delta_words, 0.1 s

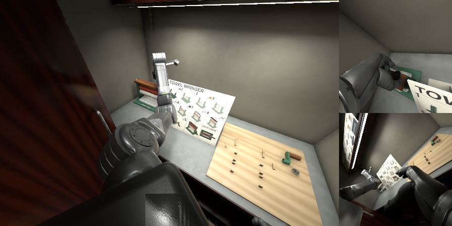R 196 410 -10, -68 -6 73, 73 -3 68, 96, tips 15 -12 123, 21 106 124, 4 106 125, -13 107 122, -28 104 102. L -57 382 752, 1 100 1, 17 1 -99, 20, tips 15 -22 125, 15 -71 125, 6 -44 74, -10 -40 66, -22 -39 59. Base. Head 63 41. Camera 591, 0 66 75, 100 0 0

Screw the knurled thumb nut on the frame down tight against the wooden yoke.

R right 0 tipaway 0 L right 0 tipaway 0 close 6t500495500i500504500m500500500r500500500l500500500 B500500500
